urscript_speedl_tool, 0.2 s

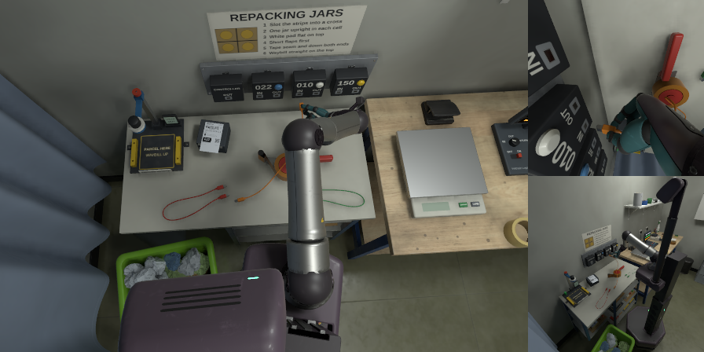R 146 1132 643, -80 10 60, 4 99 -11, 1, tips 16 35 124, 16 56 125, 7 45 63, -10 43 56, -22 42 51. Base. Camera 1353, 0 95 32, 100 0 0

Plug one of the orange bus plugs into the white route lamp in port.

speedl(in_tool([0.003, 0.003, 0.002, 0.00, 0.02, 0.00]), a=5)
rq_move(255)
set_thumb([0.000, 0.000, 0.000])
set_index([0.000, 0.000, 0.000])
set_middle([0.000, 0.000, 0.000])
set_ring([0.000, 0.000, 0.000])
set_little([0.000, 0.000, 0.000])
set_base([0.000, 0.000, 0.00])
